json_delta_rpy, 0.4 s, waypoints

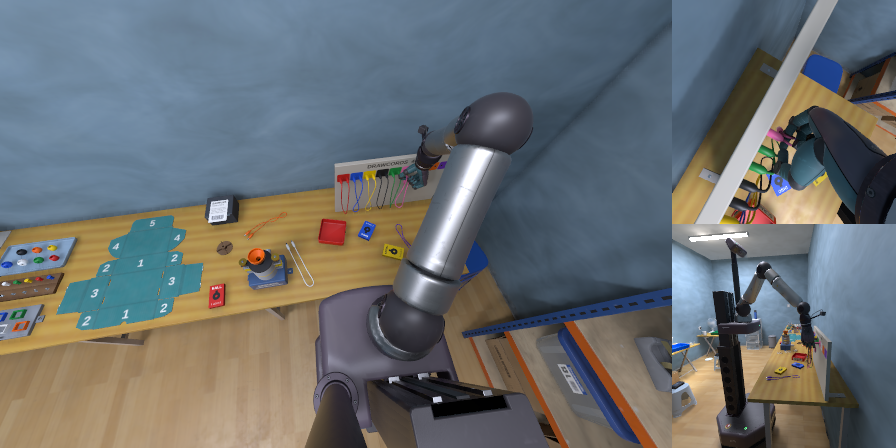R 593 -184 215, 17 58 -79, 6 -81 -58, 0, tips 17 34 106, 21 46 106, 7 44 72, -10 41 64, -21 39 58. Base. Camera 9 146 902, 51 -5 -86, -10 -99 0

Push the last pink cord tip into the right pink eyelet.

{"arm": {"position": {"x": 0.0, "y": 0.3, "z": -1.9}, "rotation": {"roll": -0.1, "pitch": 0.2, "yaw": 0.0}, "thumb": {"thumb_x": 0.9, "thumb_y": 2.5, "thumb_z": -1.4}, "index": {"index_x": 0.0, "index_y": -1.4, "index_z": -0.8}, "middle": {"middle_x": 0.1, "middle_y": -0.1, "middle_z": -4.0}, "ring": {"ring_x": 0.0, "ring_y": 0.0, "ring_z": -3.0}, "little": {"little_x": 0.0, "little_y": 1.0, "little_z": -3.6}}, "base": {"forward": 0.0, "left": -0.1, "turn_left": 0.0}}
